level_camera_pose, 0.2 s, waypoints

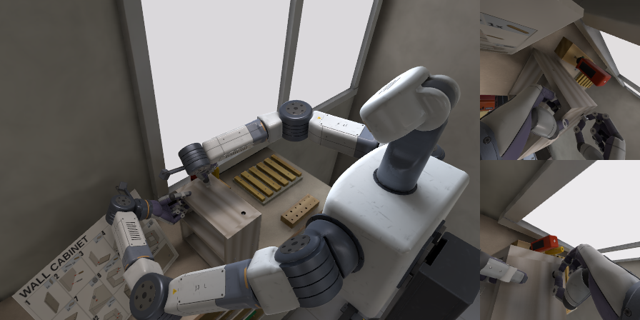R -79 763 807, 33 94 8, -24 0 97, 3, tips 18 33 106, 18 58 108, 6 45 63, -10 43 56, -22 41 51. L -141 782 747, 87 -20 45, -14 -98 -17, 11, tips 16 -32 124, 24 -58 125, 6 -57 125, -10 -43 56, -22 -41 51. Base. Camera 1031, 2 64 77, 100 -4 0
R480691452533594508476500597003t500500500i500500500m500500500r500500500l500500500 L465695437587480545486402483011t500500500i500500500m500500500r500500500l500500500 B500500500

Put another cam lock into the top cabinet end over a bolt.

R480692452533594508477500597000t500504498i501494497l501499501 L465697437587481545487402483000t500463482i497514494m499508497
